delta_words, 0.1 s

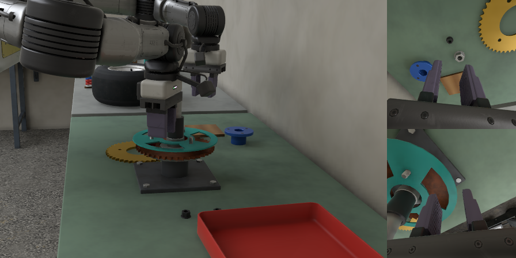R -57 282 1018, 0 100 0, -33 0 -95, 34. L 33 257 1288, 0 100 0, -95 0 32, 30. Base. Camera 418, 1 27 96, 100 -3 0

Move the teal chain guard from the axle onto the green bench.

R left 2 down 24 away 1 tipaway 0 L right 0 B500500500
